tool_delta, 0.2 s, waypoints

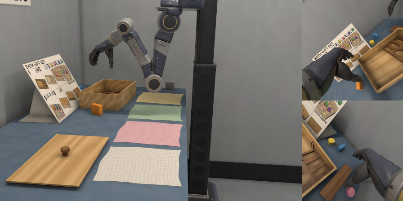R -304 295 2001, 0 100 0, -98 0 -20, 96, tips 15 -10 124, 21 102 125, 4 104 125, -12 104 122, -28 103 103. L -236 232 1586, -8 99 13, 93 12 -34, 78, tips 15 -3 127, 21 -94 127, 4 -98 125, -12 -99 122, -28 -97 106. Base. Camera 475, 0 26 97, 100 -2 0

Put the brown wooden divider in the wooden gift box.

R495502506500500485499t500501501i500502500m500499500r500499500l500499501 L515502496506506515504t500501499i500498499m500501500r500505500l500501501 B500500500
